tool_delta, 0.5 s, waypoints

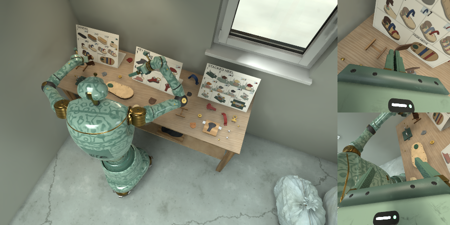R -244 1185 972, -85 52 7, 33 41 85, 110. L -735 1427 1309, -8 71 70, 100 2 9, 4. Base. Camera 1589, -1 88 48, 100 1 0

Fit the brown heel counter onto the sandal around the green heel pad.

R500500500 L399599456452501548496 B500500500
